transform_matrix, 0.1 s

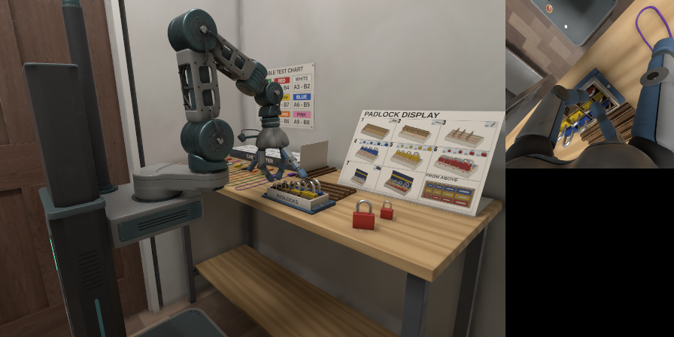R 386 -160 895, 0 -8 -100, 100 0 0, 12, tips 0 -15 157, 124 0 138, 0 15 157, -124 0 138. Base. Camera -239 -817 1146, 61 75 -24, 77 -64 -4
matrix: -0.004 1.000 -0.003 0.386 0.996 0.003 -0.085 -0.160 -0.085 -0.003 -0.996 0.895; gripper: 0.012; thumb: 0.000 -0.015 0.157; index: 0.124 0.000 0.138; middle: 0.000 0.015 0.157; ring: -0.124 0.000 0.138
base: 0.000 0.000 0.000

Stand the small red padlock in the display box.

matrix: -0.026 1.000 -0.001 0.393 0.996 0.026 -0.084 -0.184 -0.084 -0.003 -0.996 0.923; thumb: 0.000 -0.016 0.157; middle: 0.000 0.015 0.158; ring: -0.124 0.000 0.139
